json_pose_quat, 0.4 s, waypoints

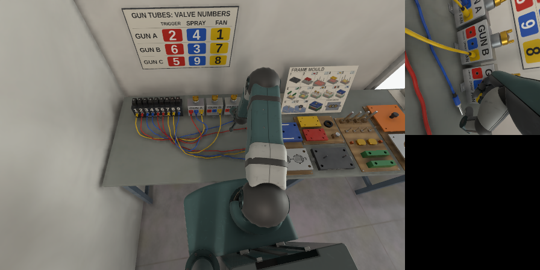R 633 -180 46, 14 -48 -87, 96 30 0, 13, tips 18 27 107, 17 67 108, 7 44 74. Base. Head -10 59. Camera 6 161 948, 51 -9 -86, -17 -98 0
{"arm": {"position": [0.633, -0.180, 0.046], "rotation": [0.206, 0.573, 0.778, -0.153], "gripper": 0.013, "thumb": [0.018, 0.027, 0.107], "index": [0.017, 0.067, 0.108], "middle": [0.007, 0.044, 0.074]}, "base": [0.000, 0.000, 0.000], "head": [-0.174, 1.030]}

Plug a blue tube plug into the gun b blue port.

{"arm": {"position": [0.639, -0.180, -0.001], "rotation": [0.196, 0.581, 0.775, -0.149], "index": [0.017, 0.066, 0.108]}}
